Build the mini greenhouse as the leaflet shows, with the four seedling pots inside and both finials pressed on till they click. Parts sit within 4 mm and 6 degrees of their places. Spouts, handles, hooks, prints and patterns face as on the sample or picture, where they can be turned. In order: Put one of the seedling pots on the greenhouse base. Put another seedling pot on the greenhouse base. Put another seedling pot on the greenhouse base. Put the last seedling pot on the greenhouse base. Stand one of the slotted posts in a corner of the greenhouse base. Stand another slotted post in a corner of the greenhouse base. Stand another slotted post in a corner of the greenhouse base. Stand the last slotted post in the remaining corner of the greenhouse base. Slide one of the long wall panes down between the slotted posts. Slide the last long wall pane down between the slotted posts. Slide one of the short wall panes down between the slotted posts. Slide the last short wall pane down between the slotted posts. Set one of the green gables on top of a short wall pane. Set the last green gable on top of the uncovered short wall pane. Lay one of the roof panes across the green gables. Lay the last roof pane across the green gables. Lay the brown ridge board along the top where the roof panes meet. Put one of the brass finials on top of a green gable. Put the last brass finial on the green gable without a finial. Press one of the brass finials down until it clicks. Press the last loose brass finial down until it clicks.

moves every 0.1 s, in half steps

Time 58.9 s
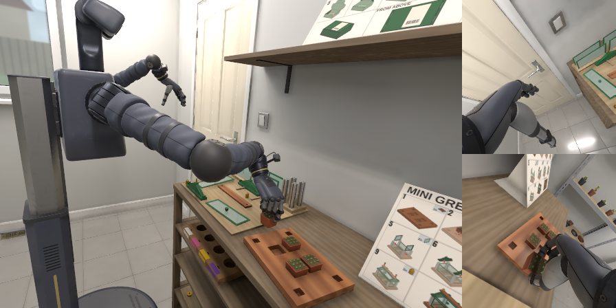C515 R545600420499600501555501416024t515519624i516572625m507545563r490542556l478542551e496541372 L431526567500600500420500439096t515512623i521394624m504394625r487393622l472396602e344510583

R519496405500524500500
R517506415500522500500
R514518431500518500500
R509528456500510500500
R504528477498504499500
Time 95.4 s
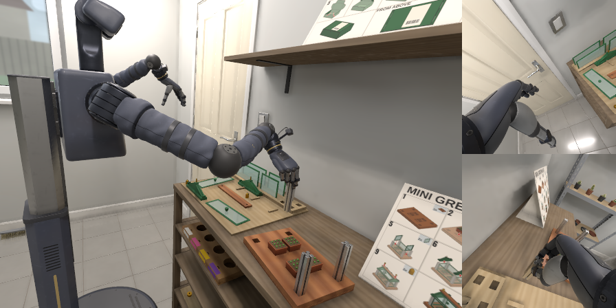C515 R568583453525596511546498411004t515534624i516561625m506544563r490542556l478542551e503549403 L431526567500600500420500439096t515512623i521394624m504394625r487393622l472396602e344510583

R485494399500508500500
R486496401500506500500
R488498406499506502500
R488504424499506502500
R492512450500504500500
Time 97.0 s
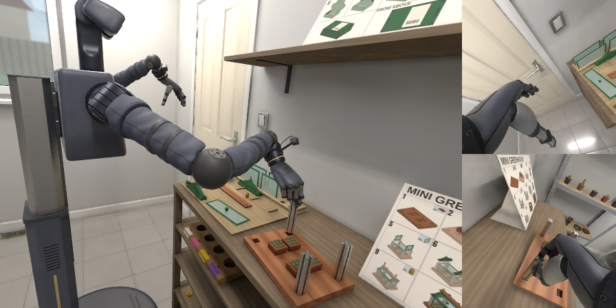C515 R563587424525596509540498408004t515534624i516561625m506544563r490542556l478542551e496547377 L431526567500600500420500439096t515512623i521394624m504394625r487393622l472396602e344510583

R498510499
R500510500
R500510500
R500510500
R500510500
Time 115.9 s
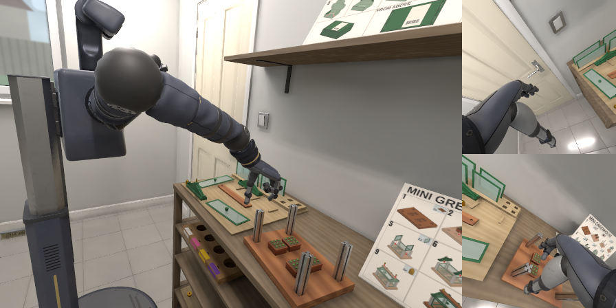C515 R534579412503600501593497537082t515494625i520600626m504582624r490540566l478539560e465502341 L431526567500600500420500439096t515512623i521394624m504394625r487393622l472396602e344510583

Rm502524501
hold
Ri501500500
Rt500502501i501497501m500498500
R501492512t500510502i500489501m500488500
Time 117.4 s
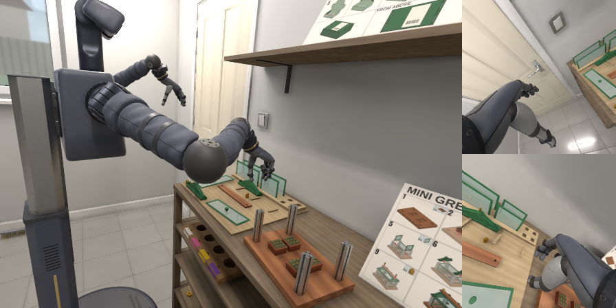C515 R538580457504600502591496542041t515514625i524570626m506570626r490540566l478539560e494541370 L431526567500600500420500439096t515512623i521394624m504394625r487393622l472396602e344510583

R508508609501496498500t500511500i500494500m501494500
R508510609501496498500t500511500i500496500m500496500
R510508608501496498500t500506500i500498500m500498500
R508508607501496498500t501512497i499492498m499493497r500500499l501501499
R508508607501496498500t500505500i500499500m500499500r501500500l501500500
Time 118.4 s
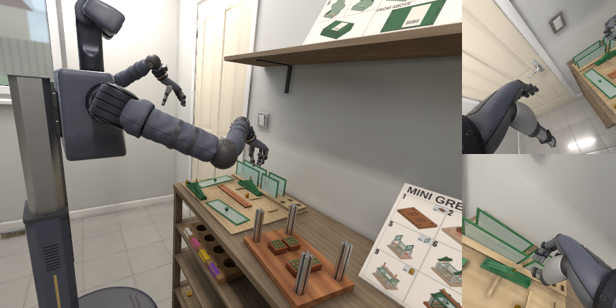C515 R543585520506600502587494549014t515532624i524561626m506561625r490540566l479539560e501551428 L431526567500600500420500439096t515512623i521394624m504394625r487393622l472396602e344510583

R510510608501496498500
R509510605503496497500
R508512598
R508516574503498499500
R505520546
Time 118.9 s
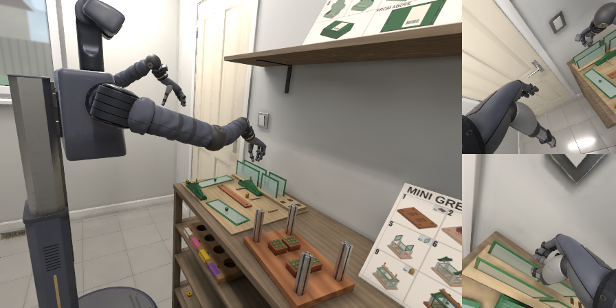C515 R545588546506600503585493552014t515532625i524561626m506561625r490540567l479539560e491544457 L431526567500600500420500439096t515512623i521394624m504394625r487393622l472396602e344510583

R505516522
R505506504501500498500
hold
hold
R500518500503500499500
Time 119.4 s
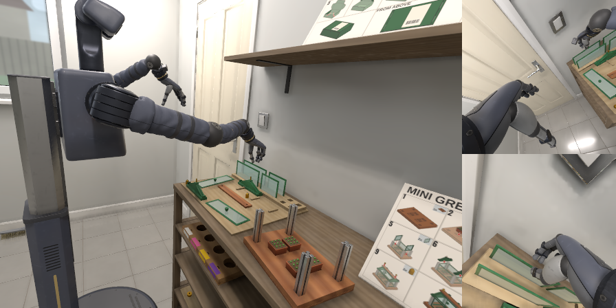C515 R546590550507600503585493552014t515532625i524561626m506561625r490540567l479539560e489543461 L431526567500600500420500439096t515512623i521394624m504394625r487393622l472396602e344510583

R500536500
R501542498502500501500
R500536500
R500520500
hold
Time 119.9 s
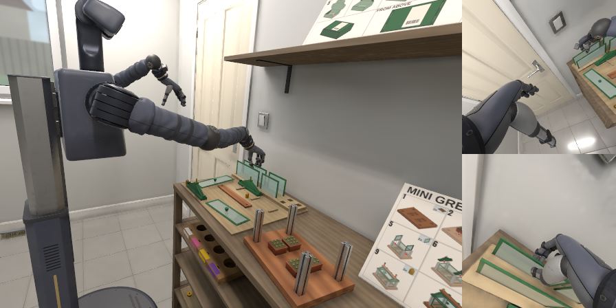C515 R546599550506600504585492552014t515532625i524561626m506561625r490540567l479539560e487547462 L431526567500600500420500439096t515512623i521394624m504394625r487393622l472396602e344510583

hold
hold
R501500498
Rt500506500i500494500m500495500
hold
Rt500506500i500493500m500495500
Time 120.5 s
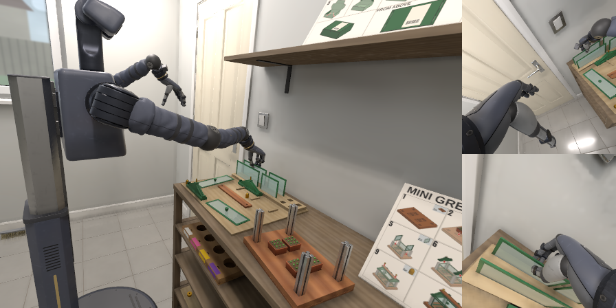C515 R546599550507600505585492552005t515537625i524556626m506557625r490540567l479539560e487547462 L431526567500600500420500439096t515512623i521394624m504394625r487393622l472396602e344510583

Rt500505500i500493499m500495500
Rt500505500m500495500
Rt500500499i499498499m500495500
Rt500506498i498497499m500499499r500500499l500500499
Rt501513495i498494498m500497497r500500497l500500498
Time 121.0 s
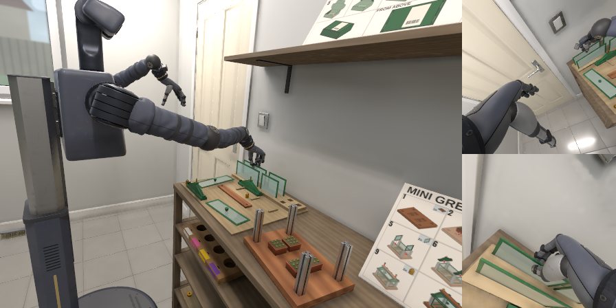C515 R546599550507600505585492552000t515538625i524553626m506553625r490540566l479539560e487547462 L431526567500600500420500439096t515512623i521394624m504394625r487393622l472396602e344510583

Rt502520493i498491497m499495496l501500497
Rt502519493m499494496r500500497
Rr500500497l501501497
Ri497490496m500493497r500500497
Rr500500497l500500498
Rr500500497l500500498
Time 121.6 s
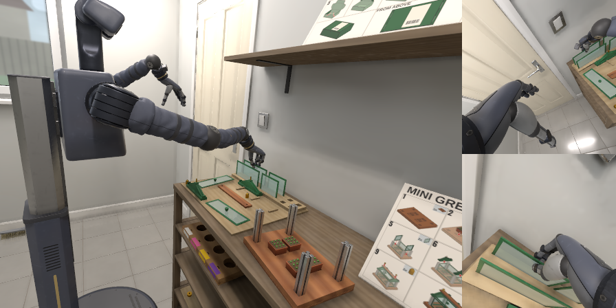C515 R546599550507600505585492552000t515540624i524553626m506554625r490540561l479540555e487547462 L431526567500600500420500439096t515512623i521394624m504394625r487393622l472396602e344510583

hold
R500490500r500501497l500501498
R500476500
R499458497
R499442497r500501498l500501498e519476487
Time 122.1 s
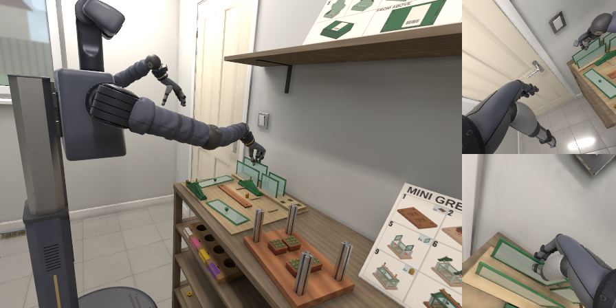C515 R546593550507600505585492552000t515540624i524553626m507554625r490541557l479541553e488546461 L431526567500600500420500439096t515512623i521394624m504394625r487393622l472396602e344510583

R495426491
R491412481
R485406469m499493496r499502499
R479408453
R474420437500502500500
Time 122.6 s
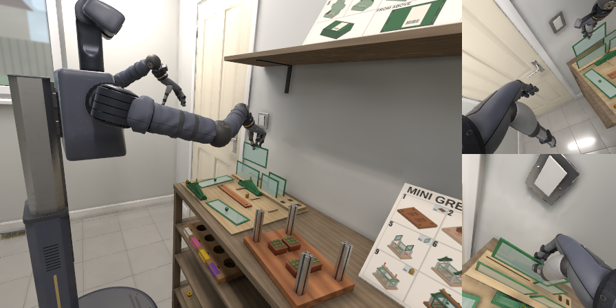C515 R542569541507600505585491552000t515540624i524553626m506553625r490543556l478542551e497540451 L431526567500600500420500439096t515512623i521394624m504394625r487393622l472396602e344510583

R466438425
R461456416499502502500e531502422
R460468409
R465478403499502502500
R474486398499504502500
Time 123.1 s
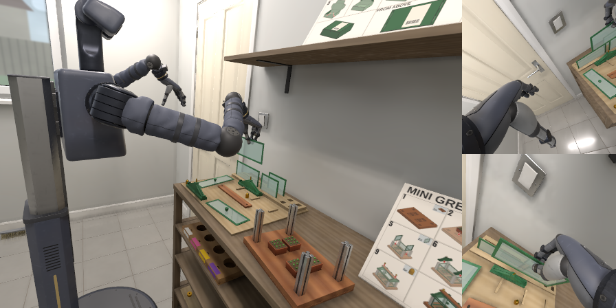C515 R532559517508600505586491550000t515540624i524553626m506553625r490543556l478542551e504542429 L431526567500600500420500439096t515512623i521394624m504394625r487393622l472396602e344510583

R486492395
R497496395499502502500
R509496394499502502500
R517498396499504502500
R523500396e489488398
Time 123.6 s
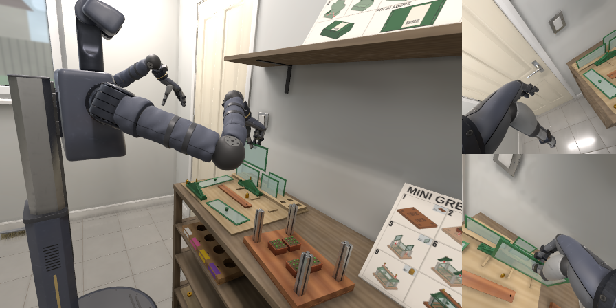C515 R533557488507600505587491548000t515540624i524553626m506553625r490543556l478542551e505544402 L431526567500600500420500439096t515512623i521394624m504394625r487393622l472396602e344510583

R527502398499502502500
R530502400499504502500
R536504402
R539504404500502500500
R542504403500504500500
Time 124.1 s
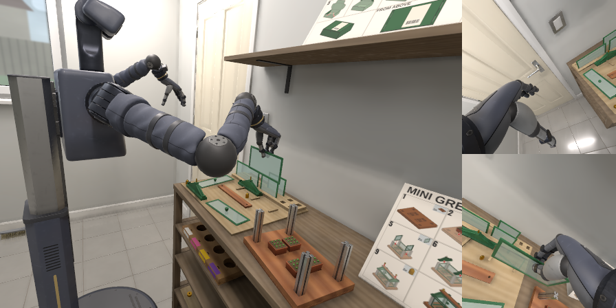C515 R543558461507600505589491545000t515540624i524553626m506553625r490543556l478542551e498539376 L431526567500600500420500439096t515512623i521394624m504394625r487393622l472396602e344510583

R544506404
R545506406500502500500
R547506407500504500500
R549506408
R549506408500502500500
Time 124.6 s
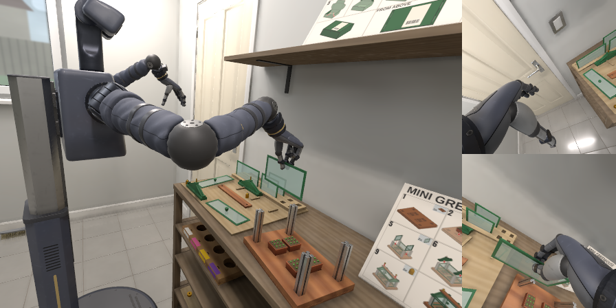C515 R555560438507600505590492543000t515540624i524553626m506553625r490543556l478542551e487529357 L431526567500600500420500439096t515512623i521394624m504394625r487393622l472396602e344510583

R549508408500504500500
R547508407
R547506407498502499500
R548508410498504499500
R545510415
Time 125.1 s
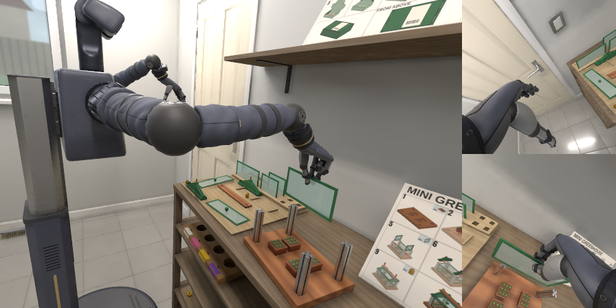C515 R569563410507600504591492540000t515540624i524553626m506553625r490543556l478542551e480520350 L431526567500600500420500439096t515512623i521394624m504394625r487393622l472396602e344510583

R537514429500502500500
R523520453
R513516475
R504508491
hold
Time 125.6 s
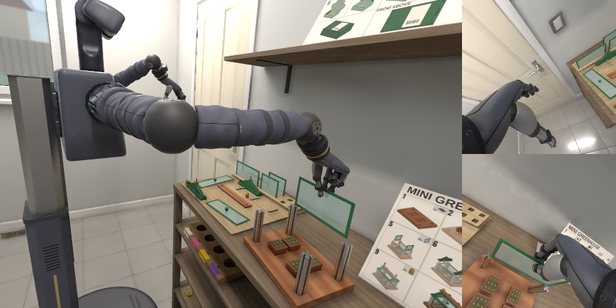C515 R574566400507600504591492540000t515540624i524553626m506553625r490543556l478542551e479519349 L431526567500600500420500439096t515512623i521394624m504394625r487393622l472396602e344510583

hold
Rt501517494m500494497
hold
hold
R500500500503502499500
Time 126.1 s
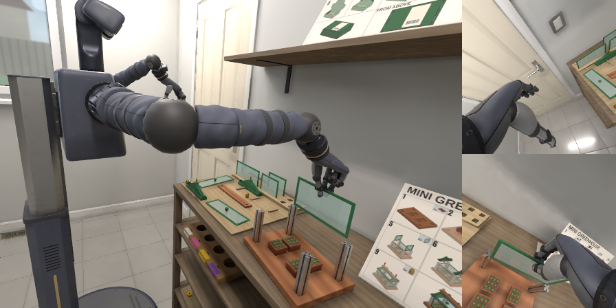C515 R574566400507600504591492540000t515540624i524553626m507554625r490543556l478542551e479519349 L431526567500600500420500439096t515512623i521394624m504394625r487393622l472396602e344510583

R500504500503504499500
R500506500503504499500
hold
R501502498
R500500500502500501500
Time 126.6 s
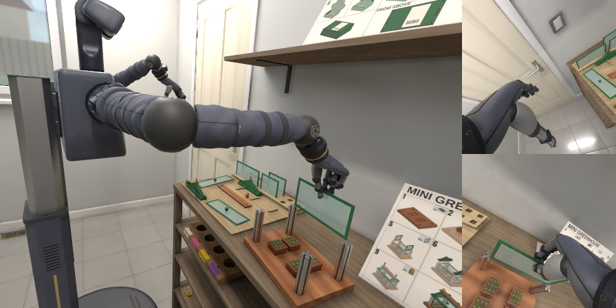C515 R574567400508600506592491537000t515540625i524553626m507554625r490543556l478542551e479518348 L431526567500600500420500439096t515512623i521394624m504394625r487393622l472396602e344510583

hold
hold
R500500500498502499500
R500500500498504499500
R500500500499504502500
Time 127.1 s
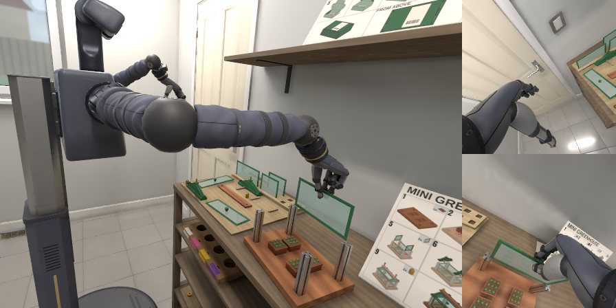C515 R574567400508600506593491536000t515540625i524553626m507554625r490543556l478542551e479519348 L431526567500600500420500439096t515512623i521394624m504394625r487393622l472396602e344510583

R500498500499504502500
hold
hold
hold
R498504499
R498508499t503516493i498491496m499493496
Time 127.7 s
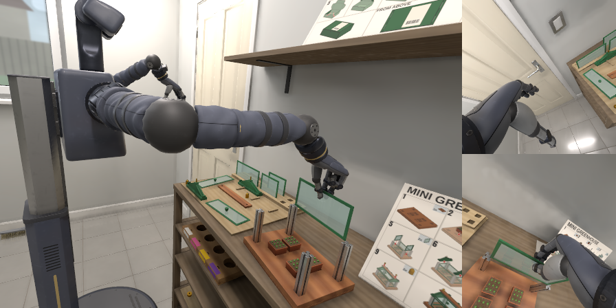C515 R574568400507600505594492534000t515540625i524553626m507554625r490543556l478542551e479519349 L431526567500600500420500439096t515512623i521394624m504394625r487393622l472396602e344510583

R498510499
R500508500
R500504500
hold
R498500499
hold
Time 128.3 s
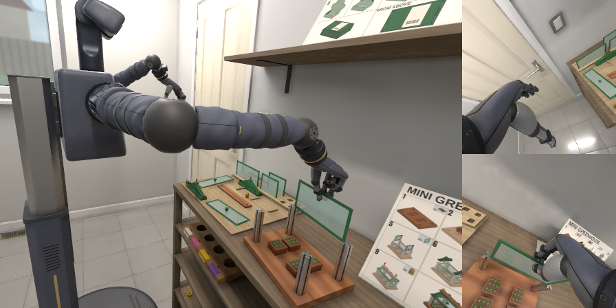C515 R574569400507600505594492534000t515540624i524552625m507554624r490543556l478542551e479519349 L431526567500600500420500439096t515512623i521394624m504394625r487393622l472396602e344510583

R500502500
R500518500
R500536500
R500550500498502499500
R500554500
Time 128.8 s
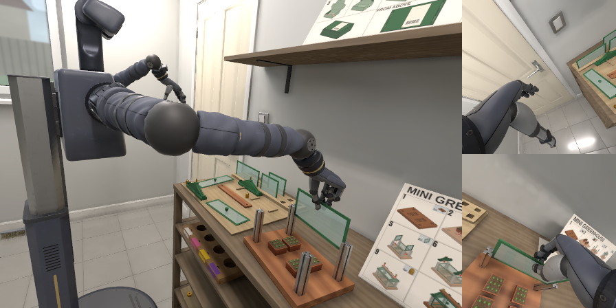C515 R574578400507600504594492534000t515540624i524552625m507554624r490543556l478542551e480520349 L431526567500600500420500439096t515512623i521394624m504394625r487393622l472396602e344510583

R497556501
R497554501
R498552499
R498546499
R500534500
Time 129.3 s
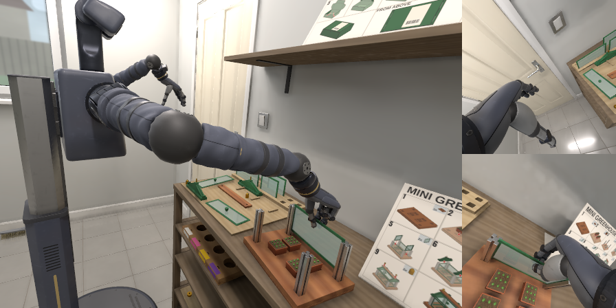C515 R574592400507600505594492534000t515540624i524552625m507554624r490543556l478542551e481524350 L431526567500600500420500439096t515512623i521394624m504394625r487393622l472396602e344510583

R500524500
R498518499
R500514500
R500508500
hold
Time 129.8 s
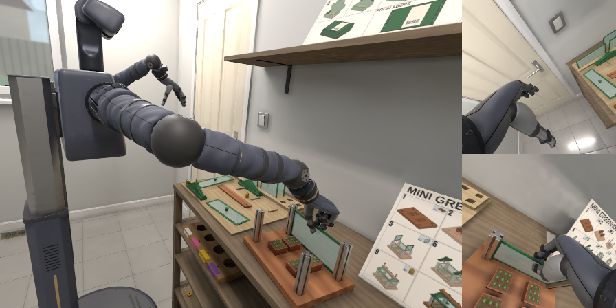C515 R574596400508600505594491534000t515540624i524552625m507554624r490543556l478542551e482526351 L431526567500600500420500439096t515512623i521394624m504394625r487393622l472396602e344510583

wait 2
Rt501508498i499496499m499496499
Rt500499500i500499500m500499500
Rt500498500i500501500m500501500
R500502500t500497500i500503500m500503500
Rt500497500i500504500m500504500
Rt500495500i500508500m500506500r500499502l500499501
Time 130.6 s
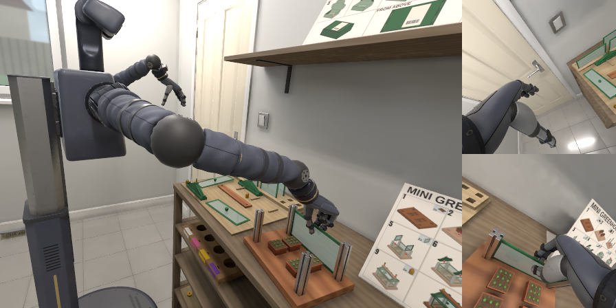C515 R574596400507600504594492534006t515536624i524556626m507557625r490543556l478542551e482526351 L431526567500600500420500439096t515512623i521394624m504394625r487393622l472396602e344510583

Rm500504500r501496503l501497503
Rm500503500r500499505l501498505
Ri500501500r500499504
Rr500502505l500500503
R500488500r500499505l500501503
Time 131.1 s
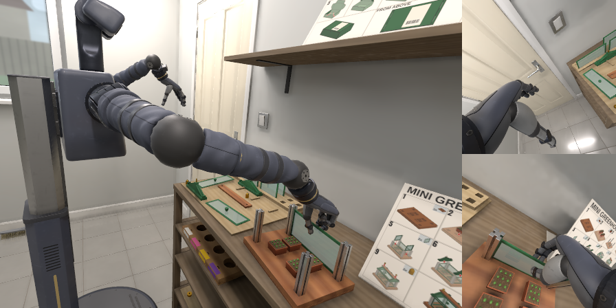C515 R574596400507600504594492534013t515533624i524561626m507561625r490541562l479539556e482526351 L431526567500600500420500439096t515512623i521394624m504394625r487393622l472396602e344510583

R500468500l500500503
R497448507r500499503
R492436523500498500500
R487438547l501500501
R481454575500498500500
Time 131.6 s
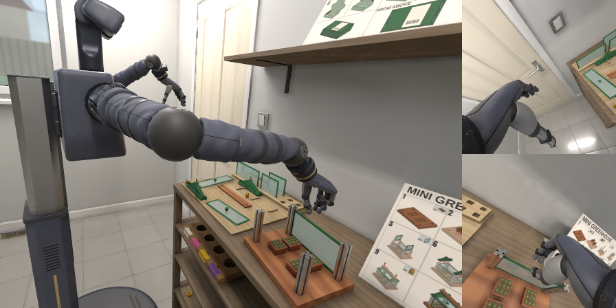C515 R572583406508600504593491534013t515533624i524561626m507561625r490540566l479539559e481523350 L431526567500600500420500439096t515512623i521394624m504394625r487393622l472396602e344510583

R477474595500496500500
R474490600497496501500e528536530
R473498604499496502500e530538536
R474504605500494500500e533542544
R473508604
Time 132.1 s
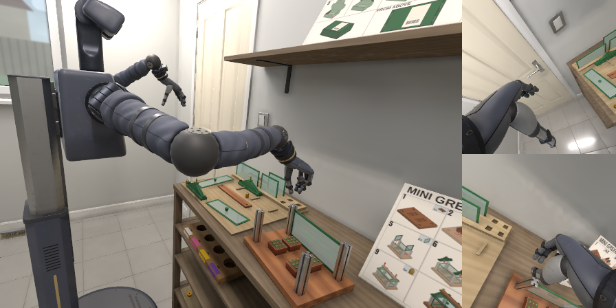C515 R565580433507600504592492538013t515533624i524561626m507561625r490540566l479539559e488533359 L431526567500600500420500439096t515512623i521394624m504394625r487393622l472396602e344510583

R473508604500496500500
R473508604500494500500
R473508604
R473508604500496500500
R473508604500496500500
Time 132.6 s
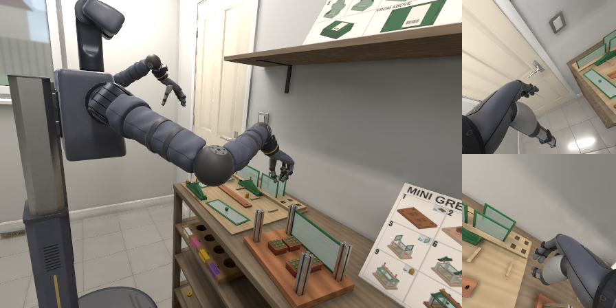C515 R557582465507600504590492542013t515533624i524561626m507561625r490540566l479539559e497545377 L431526567500600500420500439096t515512623i521394624m504394625r487393622l472396602e344510583

R473508604500496500500
R473508604500496500500
R473508604499494497500e517518584
R473508604e513512587
R473508602500496500500
